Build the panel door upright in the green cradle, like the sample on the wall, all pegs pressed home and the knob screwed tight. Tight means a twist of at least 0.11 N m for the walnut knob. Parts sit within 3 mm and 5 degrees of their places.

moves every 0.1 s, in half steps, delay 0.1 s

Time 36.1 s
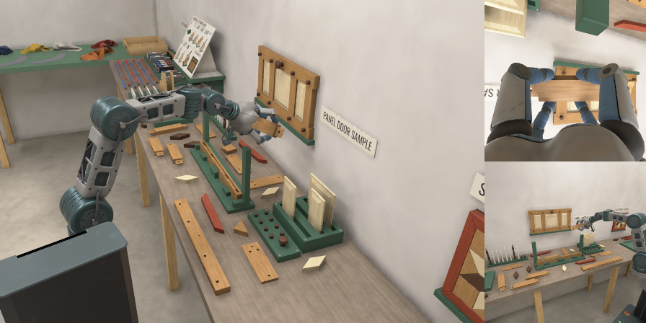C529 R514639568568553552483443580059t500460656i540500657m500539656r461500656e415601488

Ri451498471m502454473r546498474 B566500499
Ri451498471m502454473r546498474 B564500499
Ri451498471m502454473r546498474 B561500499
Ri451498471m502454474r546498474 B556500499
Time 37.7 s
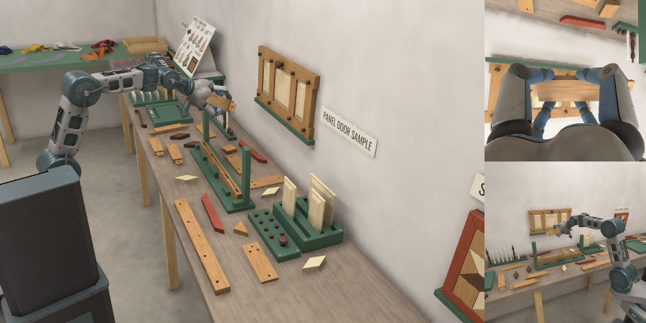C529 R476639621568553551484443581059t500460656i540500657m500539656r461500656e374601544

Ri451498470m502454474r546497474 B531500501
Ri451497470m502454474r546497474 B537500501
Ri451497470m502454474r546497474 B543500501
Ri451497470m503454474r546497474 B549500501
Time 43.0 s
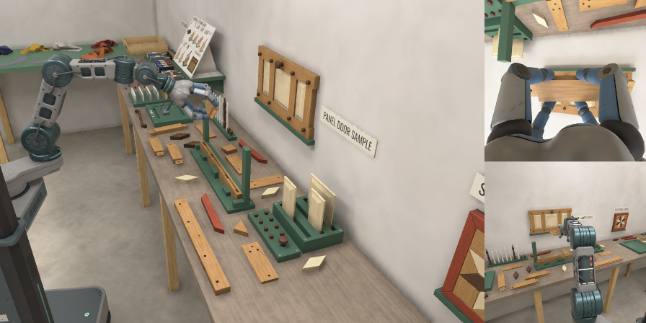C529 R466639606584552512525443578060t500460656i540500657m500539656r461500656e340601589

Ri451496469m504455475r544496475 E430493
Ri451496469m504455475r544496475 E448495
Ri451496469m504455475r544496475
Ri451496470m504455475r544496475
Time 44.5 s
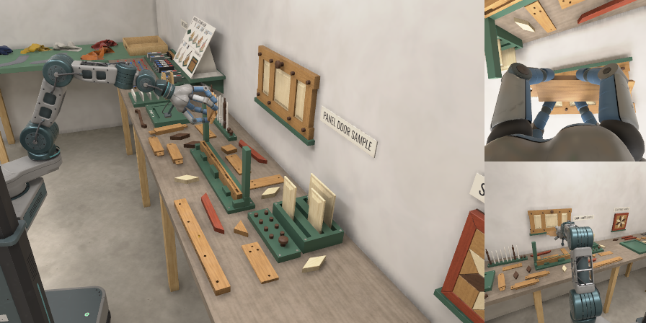C529 R466646616587546517527426562060t500460656i540500657m500539656r461500656e339602592

R468568596576510492500i451496470m504456476r544496476
R461570595581508493500i451496470m504456476r544496476
R456568589583506499500i451496470m504456476r544496476
R450568589586502502500i451496470m504456476r544496476
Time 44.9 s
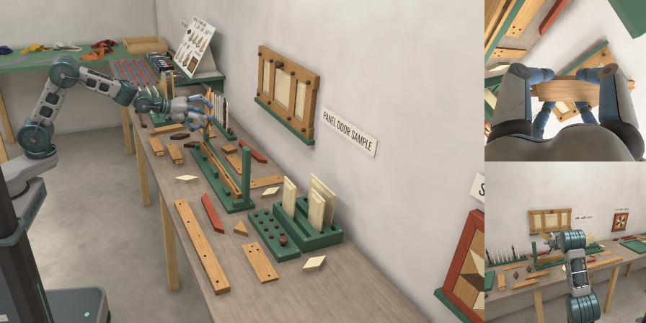C529 R460661636591528530526404511060t500460656i540500657m500539656r461500656e340606600

R449566582588498503500i451496470m504456476r544496476
R450564575583496505500i451496470m504456476r544496476
R473558558565496503500i451496470m504456476r544496476
R498550547542496503500i451496470m504456476r544496476
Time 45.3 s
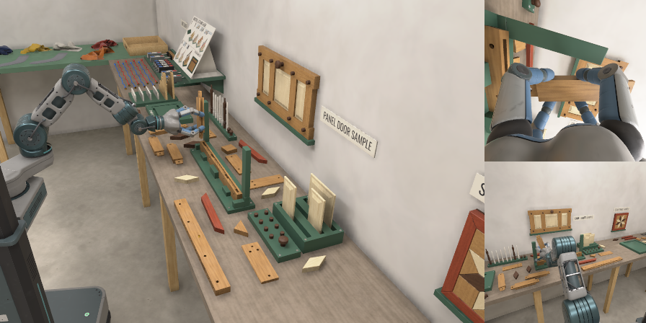C529 R449675655591508541529417452060t500460656i540500657m500539656r461500656e345616609

R520540528521498502500i451496470m504456476r544496476
R527528519508500500500i451496470m504456476r544496476
R518514510i451496470m504456476r544495476
Ri451496470m504456476r544495476
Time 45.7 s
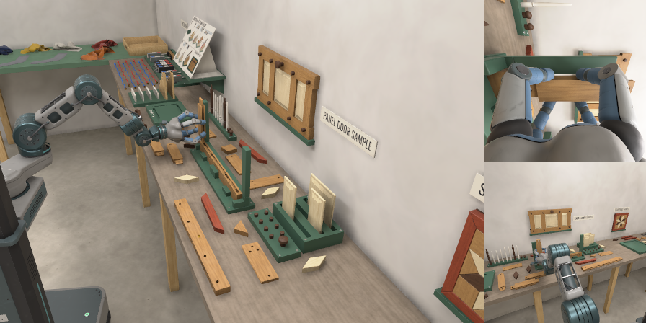C529 R451684662590500543531430436060t500460656i540500657m500539656r461500656e352628615

Ri451496470m504456476r544495476
Ri451496470m504456476r544495476
Ri451496470m504456476r544495476
R500506503i451496470m504456476r544495476
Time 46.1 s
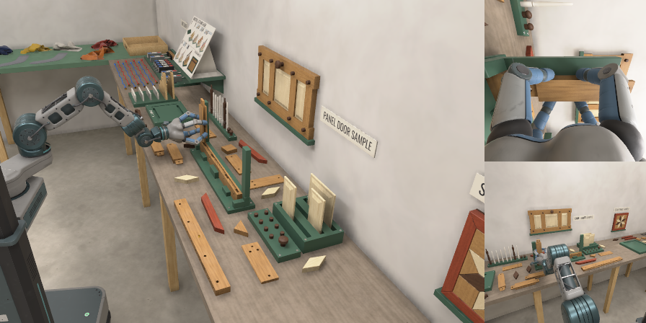C529 R452684663590500543531430436060t500460656i540500657m500539656r461500656e352628615

R497512506i451496470m504456476r544495476
R496516507i451496470m504456476r544495476
R499516504i451496470m504456476r544495476
R500520500i451496470m504456476r544495476
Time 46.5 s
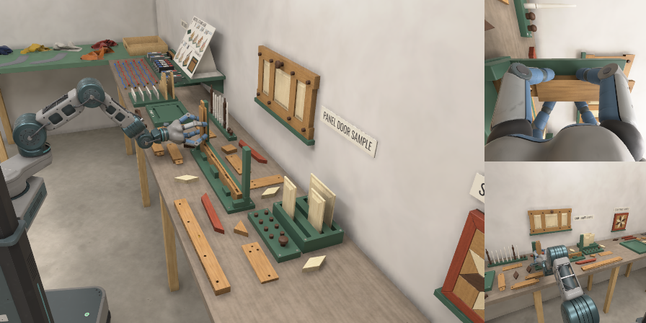C529 R452687664590500543530429436059t500460656i540500657m500539656r461500656e353630616

R499528501500500500500i451496470m504456476r544495476
R499530501i451496470m504456476r544495476
R497526500t500531487i451496470m504456476r544495476
R499516501i451496470m504456476r544495476
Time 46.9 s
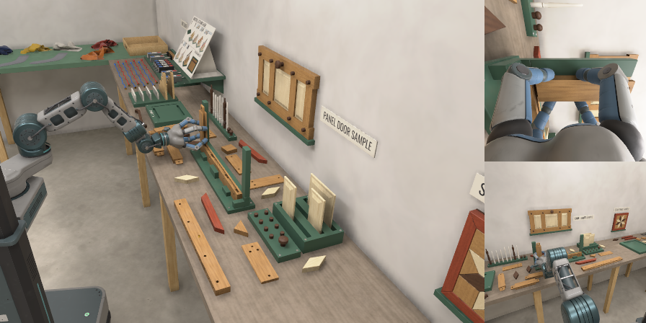C529 R452692663590499543530429436059t500460656i540500657m500539656r461500656e354634617

R499506501i451496469m504456476r544495476
Ri451496469m504456476r544495476
Rt500531486i451496470m504456476r544495476
Ri451495469m504456476r544495476
R494502497t500521492i465497483m503470487r530497487
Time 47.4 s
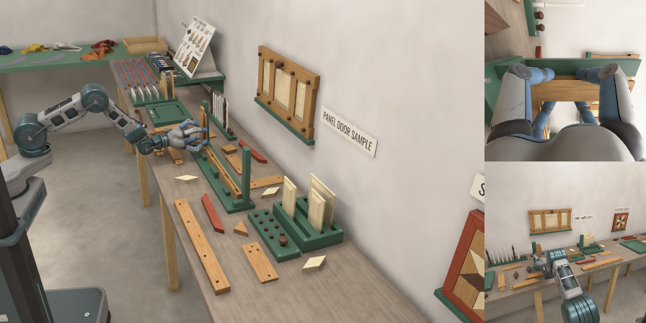C529 R452694663590499543530429436059t500460656i540500657m500539656r461500656e355636617

R480502491t500505499i491499498m501492498r508499498
R465502484499500504500t500499500i502500500m500502500r499500500
R451504476494498511500t500497500i503500500m500503500r497500499
R448506470489496525500t500494499i506500499m500506499r495500499
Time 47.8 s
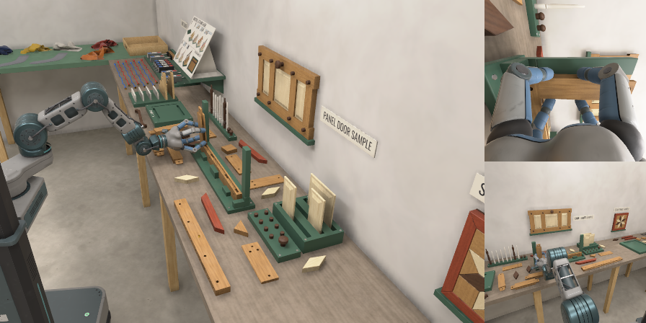C529 R448694662590501543531429436065t500459656i543500657m500542657r458500657e354634617

R470508473481494547500t500492501i508500500m500507500r492500500
R483516477474492565500m500507501r493500501
R483512483468492573500t500497501e465420464
R480508491464492578500t500498501e485438470
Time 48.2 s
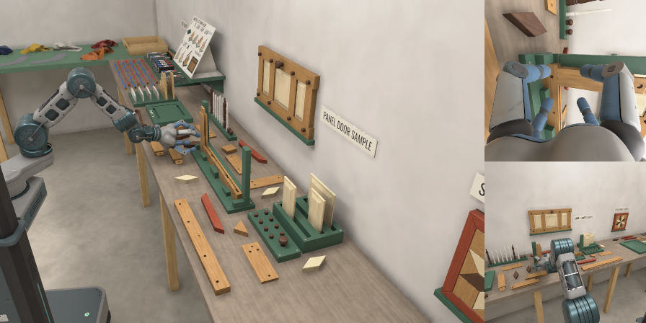C529 R440698657580539545559437449078t500451657i549500657m500548657r452500657e348618610

R475504500463496579500e502464484
R467498507460502576500e518496504
R452492514459508572500
R442494512459514569500
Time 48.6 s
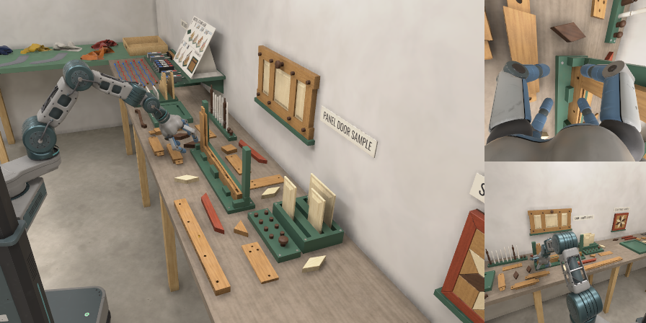C529 R433700657544585528587467463081t500450658i550500657m500549658r451500657e348610607

R446506508466514556500
R460524505476512538500
R479538501486508520500
R492542500496504507500
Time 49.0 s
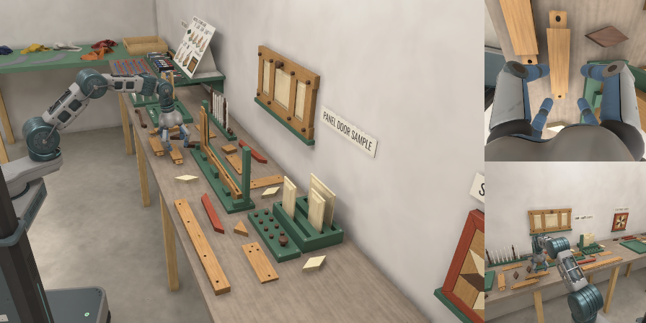C529 R422703658512599505591491460081t500450658i550500657m500549658r450500657e355621615

R499526501
R500510500
hold
hold
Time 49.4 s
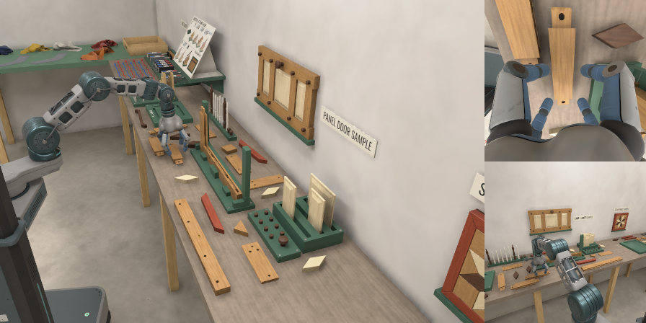C529 R422708658510599504591492459081t500450658i550500657m500549658r450500657e357624617

R501512499
R503526497
R501530499
R499528499
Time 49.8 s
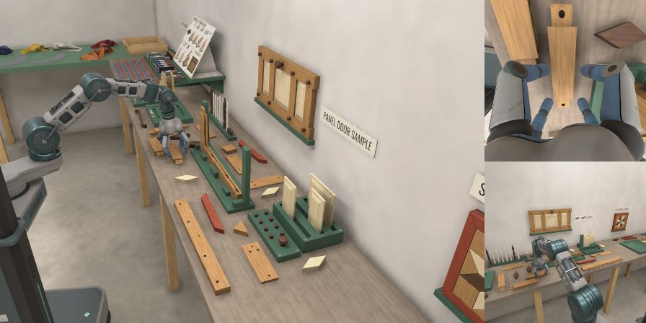C529 R422711657510599504591492459081t500450658i550500657m500549658r450500657e357625617

R499526499
R500522500
R500514500
hold
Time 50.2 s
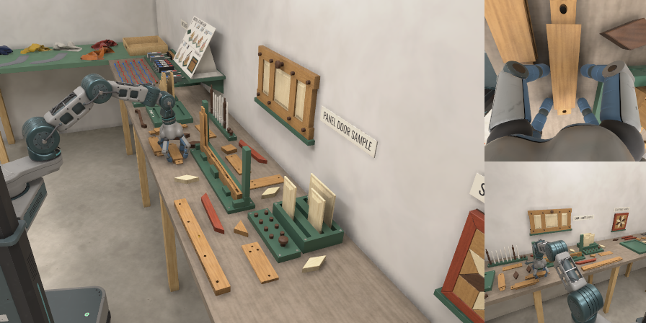C529 R422716657510599504591492459081t500450658i550500657m500549658r450500657e358626617

hold
Rt500505500i496500500m500495500r505500500
hold
Rt500505500i496500500m500495500
Rt500505500i496500500m500495500r505500500
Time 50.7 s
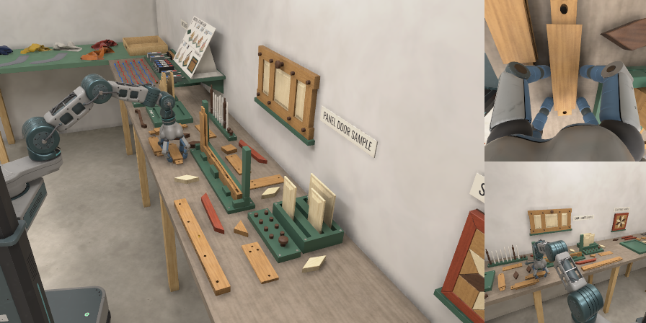C529 R422717657510599504591492459072t500454658i547500657m500545658r454500657e358627618

Rt500505500i496500500m500495500r505500500
Rt500505500i496500500m500495500r505500500
Rt500499500i496500500m500500499r499500500
Rt500513496i481500495m500480494r519500494
Rt500526489i462500484m500460482r539500483
Rt500536483i450500472m500448470r552500470
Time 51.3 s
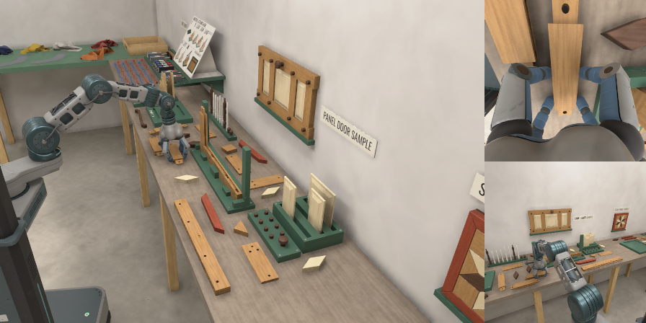C529 R422717657510599504591492459065t500458657i542500657m500542657r458500657e358627618

R500496500r550500471
R500484500m500451471
R500470500t500532485r548500472
R500460500
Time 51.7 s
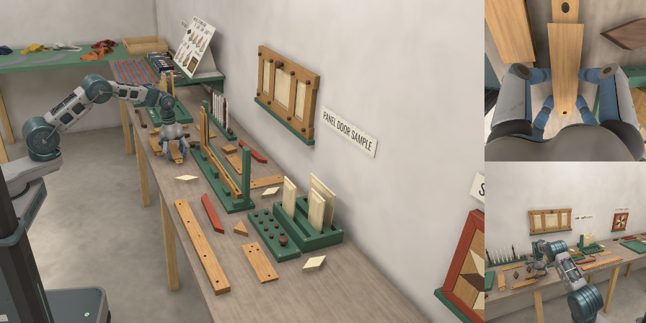C529 R422716657511599504591492459059t500461656i540500656m500539657r461500656e358626617

R501454499
R511452489506500497500
R524452473511502494500
R546460447523508492500
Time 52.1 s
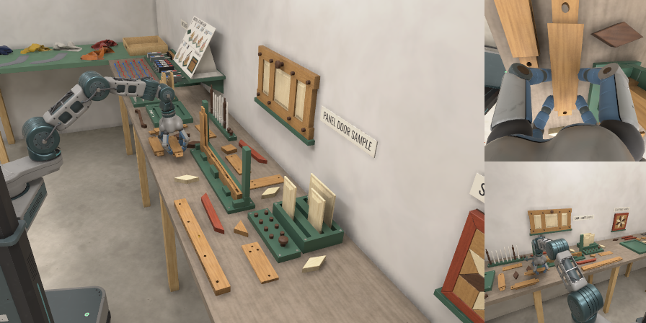C529 R423706657512599505591492459059t500461656i540500656m500539657r461500656e357622615

R560472427533512490500
R568480410544522488500
R570484406551530486500
R568482407557540486500
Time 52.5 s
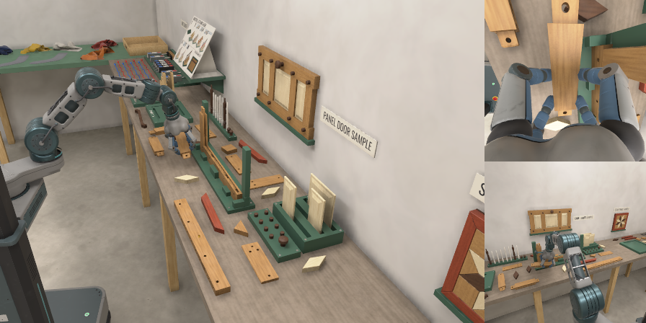C529 R435700643521594525586495448059t500461656i540500656m500539657r461500656e359615599

R570480411561550488500
R568476418565558489500
R564474425565560489500
R563472427564558485500
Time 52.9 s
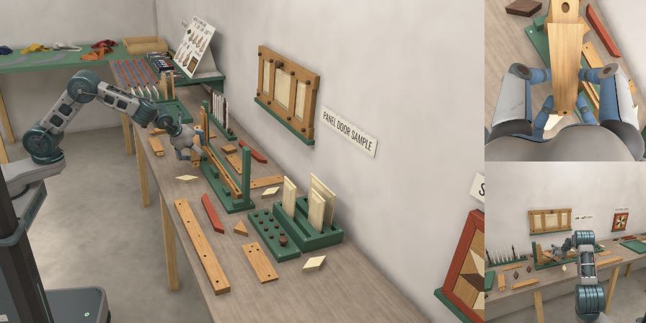C529 R451695625543574551563516424059t500461656i540500656m500539657r461500656e362612581

R560468424562558481500
R553462420562556475500
R546460418560556469500
R540464421555554465500
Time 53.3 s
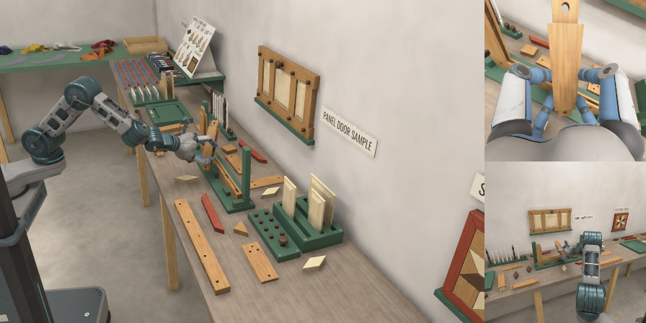C529 R464687609574541553532548418059t500461656i540500656m500539657r461500656e364615571

R536472431547548465500
R540492455534536472500
R541512482520524480500
R538524502509512489500
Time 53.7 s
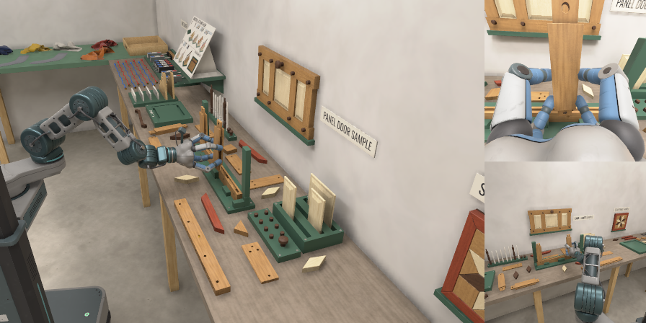C529 R473680593595506532519569430059t500461656i540500656m500539657r461500656e369624568

R531522511t500531486m499451471
R517514509
R504506504500500500500
hold
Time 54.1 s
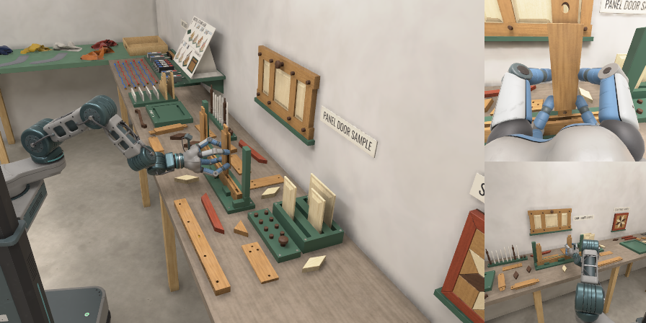C529 R480684594596500527519570432059t500461656i540500656m500539657r461500656e374631571

hold
R500506500499500501500
R500514497499502501500
R501516496499502501500
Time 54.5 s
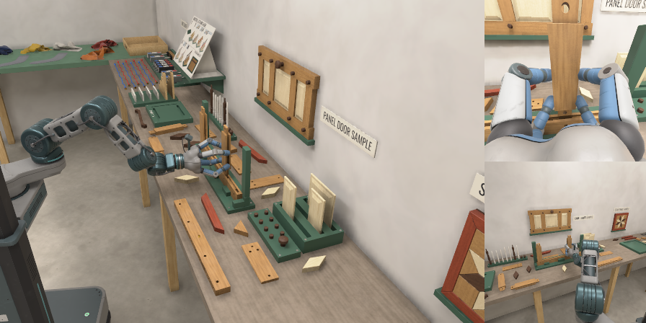C529 R480685594596501527519570431059t500461656i540500656m500539657r461500656e375631571

R499518499
R499522499
R500526500
R500528500
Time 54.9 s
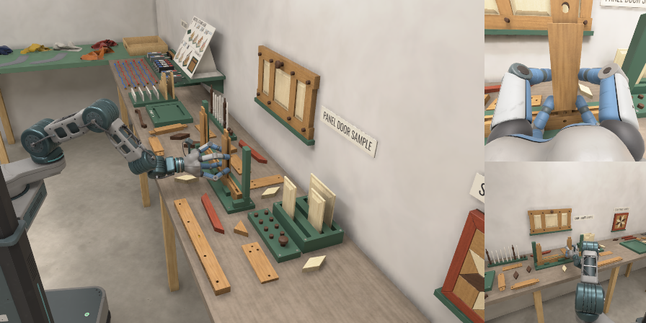C529 R480689594597501526518570431059t500461656i540500656m500539657r461500656e376634571

R500524500
R499514499
hold
hold
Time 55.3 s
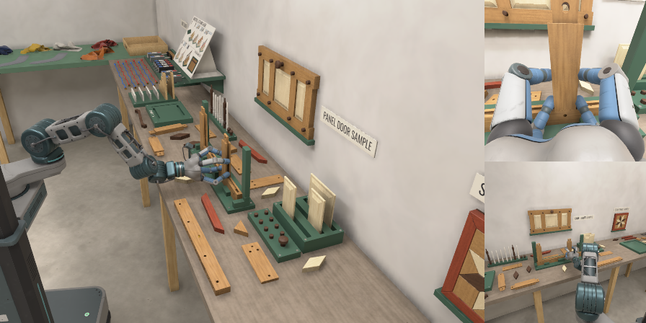C529 R480694594597501526518570431059t500461656i540500656m500539657r461500656e378638570

R483500494t500516495i473500490m499472489r527500490
R463500491t500501500i501500500m500501500r501500500
R443500491499496504500t500498500i502500500m500502500r498500500
R425500498496488510500t500497500i503500500m500503500r497500499
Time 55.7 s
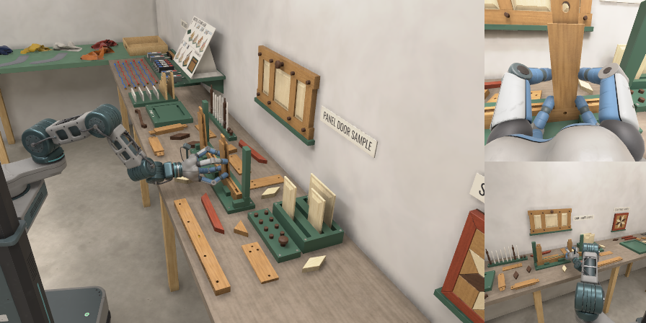C529 R477694593597501526518570431063t500459657i543500657m500541658r459500658e377638569

R426498531486468514500t500491500i508500500m500510500r490500500
R437506570474448520500t500491501m500510500
R440506593462434521500t500492501i507500500r493500500
R440504607453428521500m500504500
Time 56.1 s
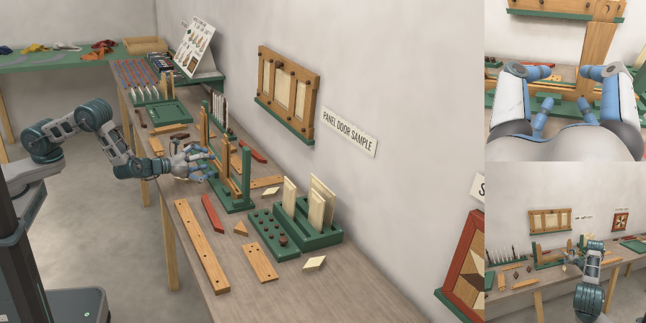C529 R461695602586517549529563428078t500452657i548500657m500549657r452500657e372631564

R444506611448430521500
R443504613443432519500
R436500611439436518500
R432496607436442515500
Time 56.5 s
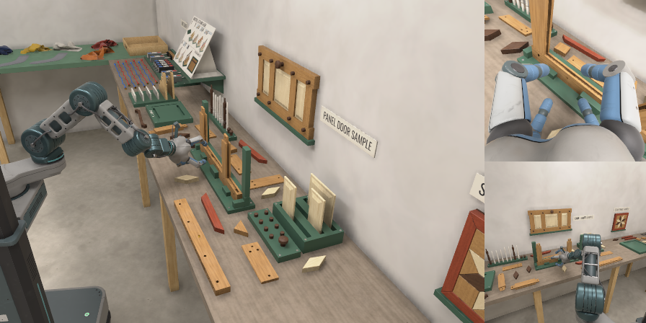C529 R448697627549551570559540430083t500449657i551500657m500551657r449500657e367620572

R426492604436448512500
R422490600438452511500
R416488597438458511500
R412488596441464508500
